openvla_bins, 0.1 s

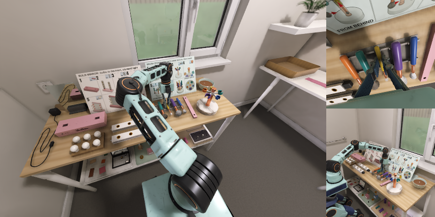R 29 -31 845, 5 79 61, 95 -23 22, 12. Base. Head -18 47. Camera 623, 0 -69 -73

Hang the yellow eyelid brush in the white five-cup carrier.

128 128 128 128 128 128 0 128 128 128 128 128
